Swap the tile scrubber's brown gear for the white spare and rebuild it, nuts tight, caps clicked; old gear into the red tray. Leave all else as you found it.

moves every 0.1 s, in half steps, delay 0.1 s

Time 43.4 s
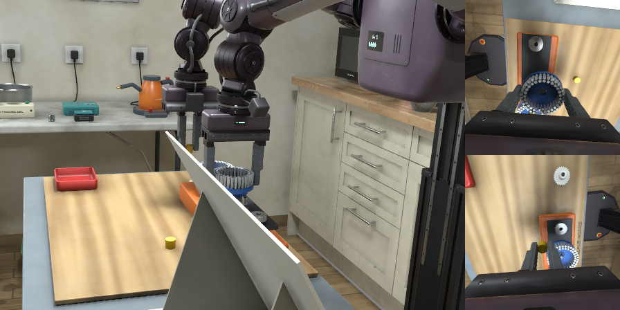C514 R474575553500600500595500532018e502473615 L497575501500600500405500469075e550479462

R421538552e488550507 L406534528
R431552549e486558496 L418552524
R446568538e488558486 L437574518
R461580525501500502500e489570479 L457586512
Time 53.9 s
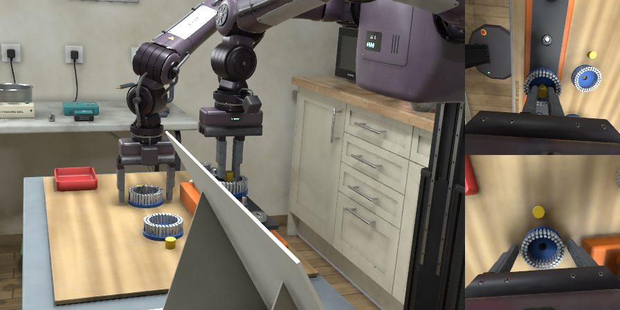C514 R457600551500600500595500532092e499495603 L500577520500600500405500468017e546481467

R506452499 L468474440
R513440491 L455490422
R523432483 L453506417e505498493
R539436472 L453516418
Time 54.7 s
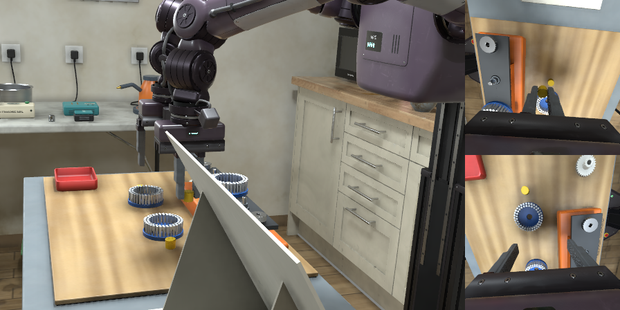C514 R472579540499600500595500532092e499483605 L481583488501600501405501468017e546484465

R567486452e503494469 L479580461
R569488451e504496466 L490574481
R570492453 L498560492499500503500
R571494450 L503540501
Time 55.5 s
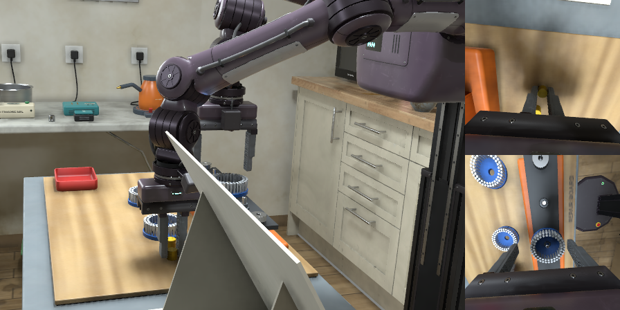C514 R500576520500600501595500532092e502481589 L478603481500600500405500468022e543497469

hold
hold
hold
hold
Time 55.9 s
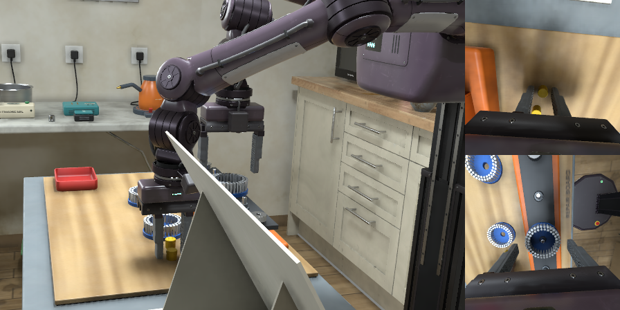C514 R501576519500600501595500532092e503481589 L478603482500600500405500468032e543497469

hold
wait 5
R501524502 L505498502
R501546502
R504542503
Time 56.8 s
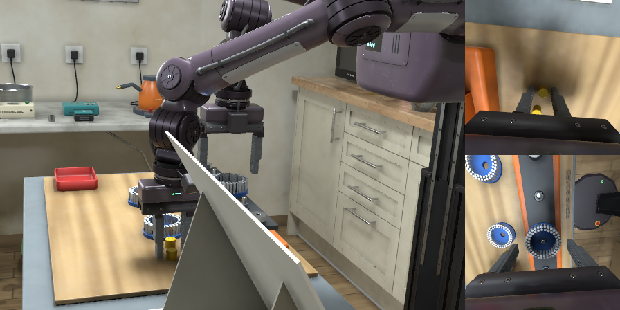C514 R501580520500600501595500532092e502484588 L478603482500600500405500468032e543497469

R503524501497500499473
hold
R502502504
hold
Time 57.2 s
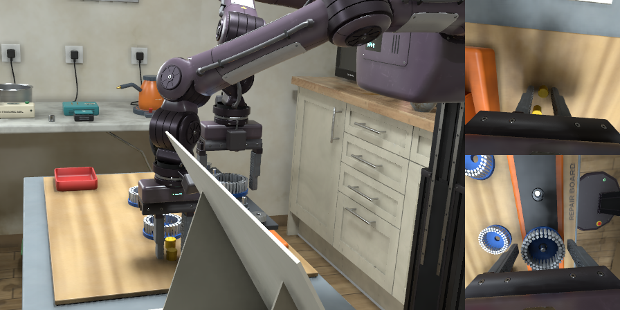C514 R501585519500600500595500532092e502486588 L478603482500600500405500468032e543497469

hold
hold
hold
hold
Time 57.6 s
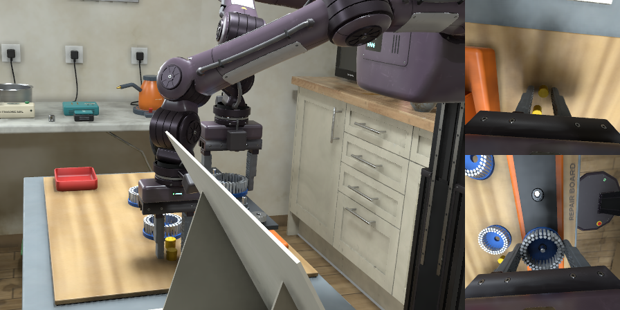C514 R501585520500600500595500532075e502486588 L478603482500600500405500468032e543497469

hold
R503472501 L503478501
R499446503 L504454503500502500500
R486448508 L514434501500512500500
R472466511 L530426500500522500506
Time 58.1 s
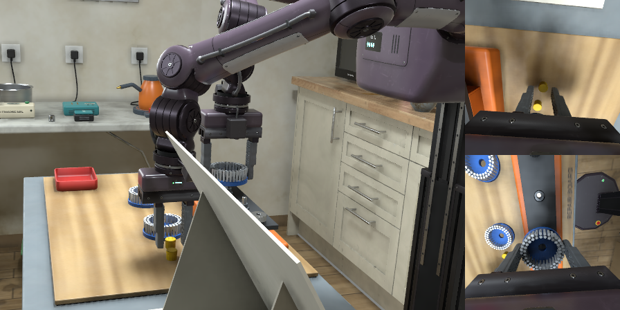C514 R499577520500600499595500532075e502482590 L479594482500600500404500472032e545491466

R460484515e502488504 L548432501500528500500e528442464
R452498517 L564448501500530500500
R450502516 L577462499500528500500
R450506518 L584472500500528500500
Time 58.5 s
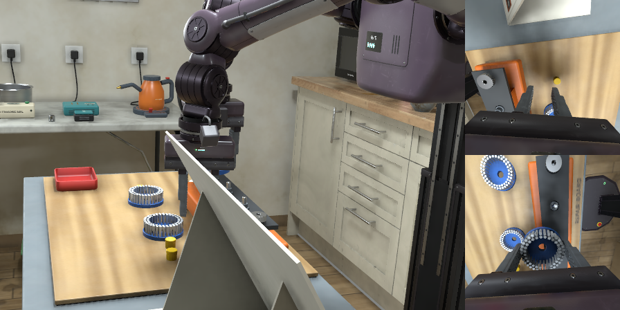C514 R489576523501600500595500532075e502481592 L492582482499600500400499493038e555480455

R450508518 L587482501499528498500
R452512517 L585490502499528498500
R454516516 L573494501502528499500e536486474
R456520515 L557496501502534499500
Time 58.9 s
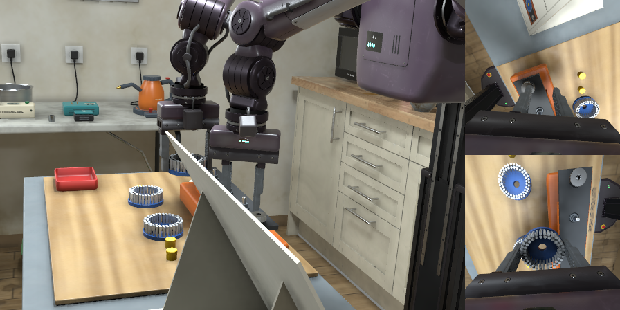C514 R478578526501600500595500532075e501483592 L510580482499600500401499515038e566475446

R458526516501500502500 L531498503499564498500
R463532516 L511500503499592498500e496502502
R466536514 L502498504500606500500e495502503
R472542511 L501498502500608500500e497506499
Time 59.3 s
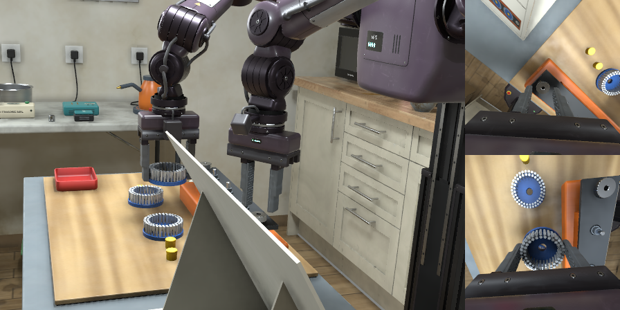C514 R469586529500600500595500532075e501487590 L514580482500600500429500571038e568474445

R480544509 L503498501500608500500
R486548508 L503500501500608500500e497508499
R490552507 L502498504500610500500
R496552505 L502498504500610500500e495502503
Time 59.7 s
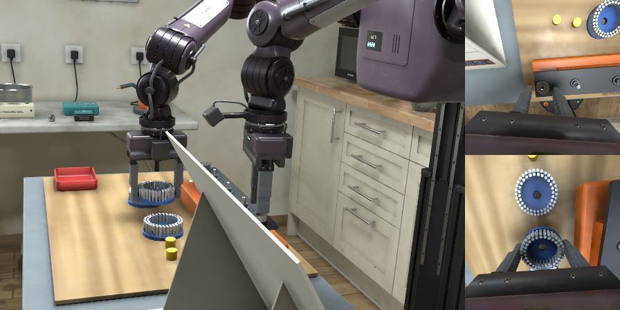C514 R465597530500600500595500532075e502495587 L514580482500600500505500600038e568474445

R499540503 L499496503501608502500
R502524504500500500517 L503500501500608500500e494498506
R504510503 L503498501500610500500e496508500
L504498503500608500500
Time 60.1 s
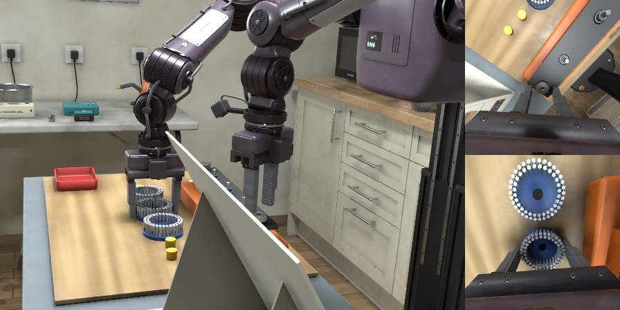C514 R464604530500600500595500532075e503499585 L514580482500600500578500563038e568474445

L501498502500608500500e495504503
L501498502500610500500
L501500502500608500500
L502498504500600500500
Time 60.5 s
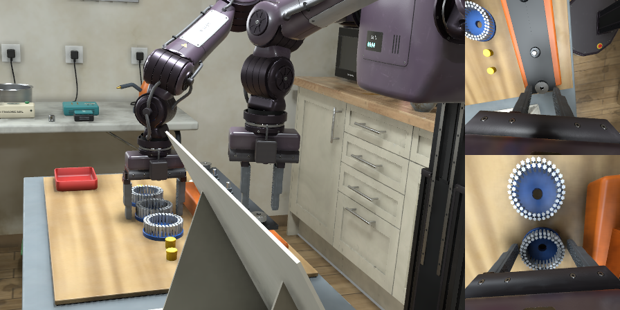C514 R464604530500600500595500532092e503499585 L514580482500600500599500485038e567473446

L502498504500562500500
L503498501500522500500
hold
L501498502
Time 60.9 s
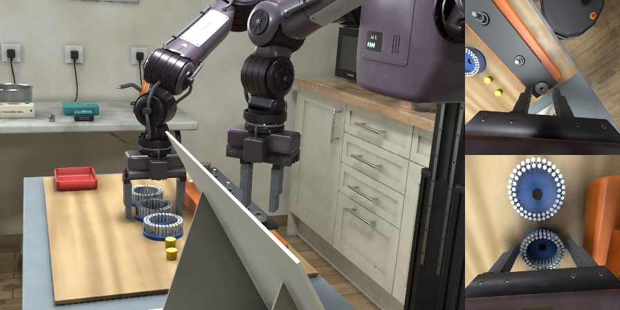C514 R464604530500600500595500532092e503499585 L514580482500600500591500458038e567471446

hold
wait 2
R503498505 L500498504
hold
hold
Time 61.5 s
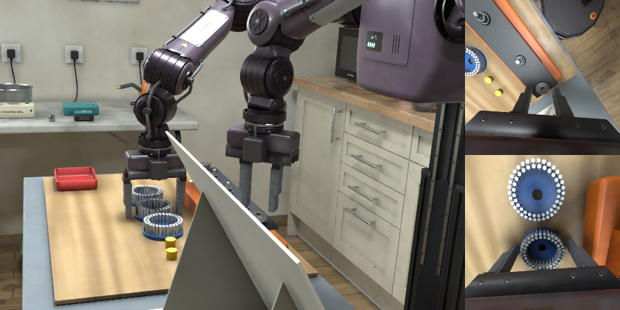C514 R464604530500600500595500532092e502499585 L513580482500600500591500458038e567471447

hold
R504484503
R504468503
R502458504
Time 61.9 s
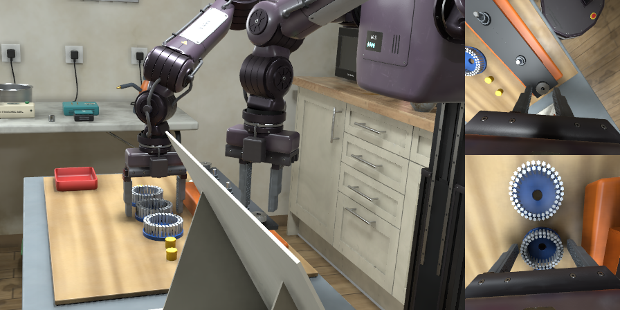C514 R464600530500600500595500532092e502497586 L513580482500600500591500458038e567471447

R506454506500502500500
R512442514500512500500e494460522
R523434526500520500460
R535442543500524500460
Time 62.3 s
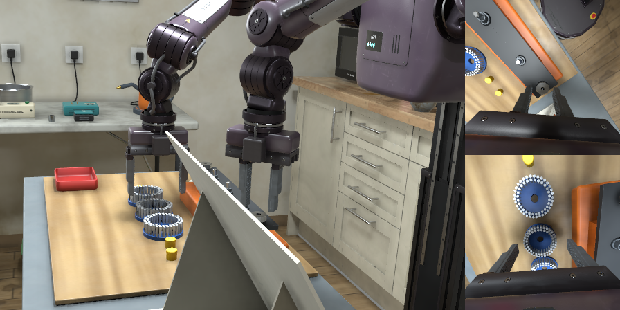C514 R467588533500600500597500524092e500488593 L513580482500600500591500458038e567471447

R547456554500524500460
R553470560499524498500
R555480564499524498460
R555488564500524500469
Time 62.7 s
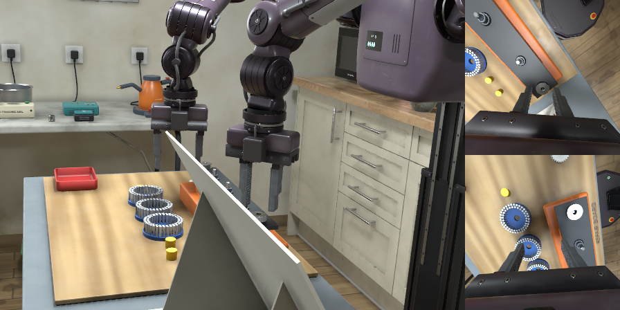C514 R478581545500600499600500505054e499484612 L514580482500600500591500458038e567471447

R554490562502522499500
R549494553501522497500e508496553
R539498543499530498500
R522500524500560500500e503508519
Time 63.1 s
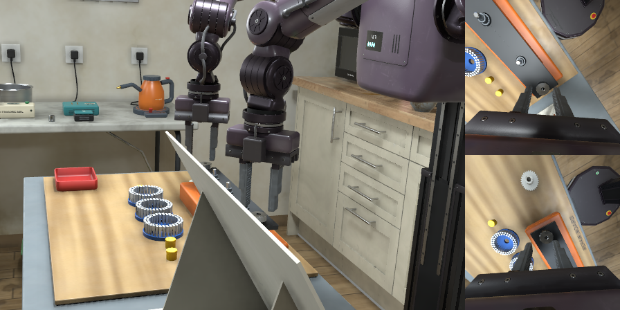C514 R487580557500600499599500485038e501484625 L514580482501600500591500458038e567471447

R508500507502592499500e499500498
R503500501501606497500e499498494 L502500499
R502498499499602498500
R503498501500562500500
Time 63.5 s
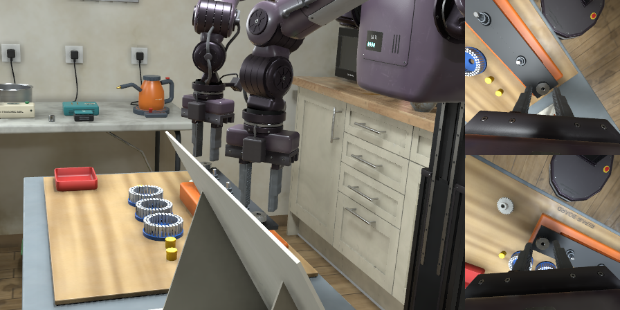C514 R488580558500600500563500422038e501484626 L513580482501600500591500458038e567472447

R501498502500520500500
hold
R503500501500500500500
R503500501
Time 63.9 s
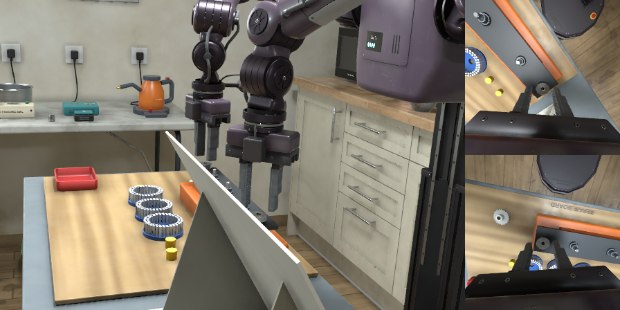C514 R488580558500600500556500417038e501485626 L514580482500600500591500458038e567472447

R503500501 L503502501
R503510501 L503512501
R503522501 L503522501
R501524502 L501522502
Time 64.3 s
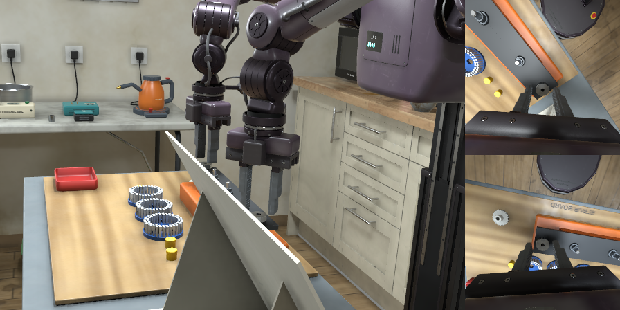C514 R488582558500600500556500417038e500486626 L514582482501600500591500458038e566473447

R501518502500500500479 L501516502499500503479
R503510501 L503510501
L504504500500500500500
hold
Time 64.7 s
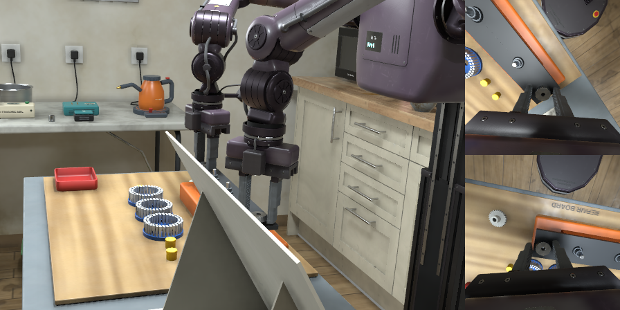C514 R488585558500600500556500417027e500488625 L514585482500600500591500458038e565474447

hold
hold
hold
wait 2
R501498502501454502500 L501498502500454500500
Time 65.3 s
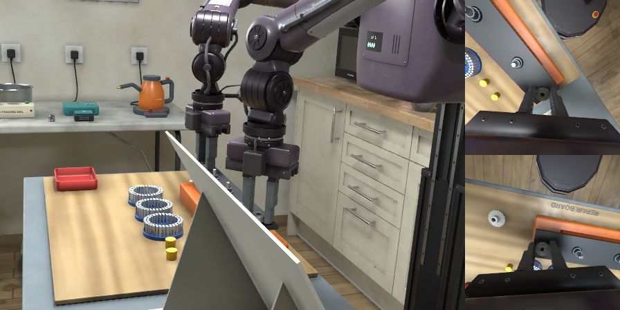C514 R488585558500600500556500417026e500488625 L514585482500600500591500458026e565474447

R501498502501406502500e500478487 L501498502500406500500
R501498502501392502500 L501498502500392500500
R501498502501392502500 L503498501500392500500
R503498501501392502500e500476484 L503498501500392500500
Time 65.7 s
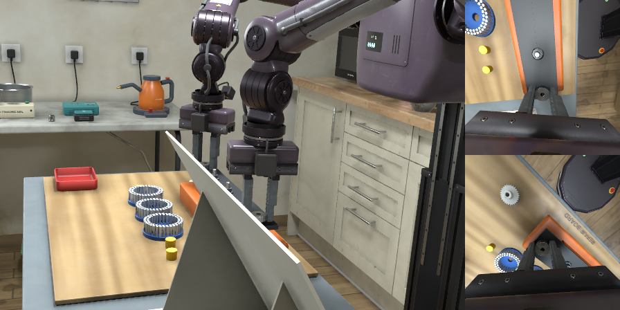C514 R488585558500600500598500479026e500484624 L513585482500600500595500533026e567480444

R503498501500390500500 L504498503500392500500
R503498501500390500500 L504498503500390500500e500518496
R503498501498392501500 L504498503500390500500
R504498503498392501500e503478485 L504498503500392500500
